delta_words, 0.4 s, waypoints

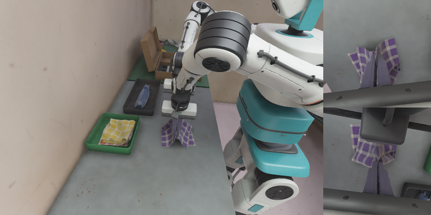R 91 519 678, 0 100 0, -99 0 11, 2. L 87 556 584, 2 99 14, -99 0 13, 4. Base. Camera 624, 2 58 81, 100 -4 0

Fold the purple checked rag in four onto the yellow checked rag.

R left 2 up 16 open 2 L left 3 up 16 tipleft 1 close 4 B500500500
